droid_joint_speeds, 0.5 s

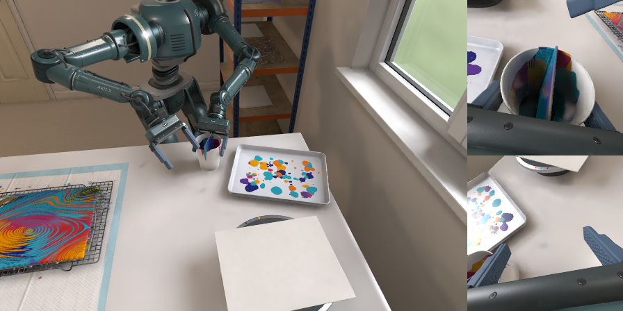R joints 17 95 -32 119 50 -36 -129, 481 -423 1005, 74 -1 -67, -1 -100 0, 110. L joints 66 -9 -92 70 -139 28 31, 466 -290 925, 34 -78 -52, -92 -40 0, 92. Torso joints 428. Camera 1032 -900 1634, -45 60 -66, 80 60 1

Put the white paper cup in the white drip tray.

[0.00, 0.00, 0.00, 0.00, 0.00, 0.00, 0.00, 0.00, 0.11, 0.04, 0.06, 0.11, 0.10, 0.11, -0.01, 0.19, 0.000]
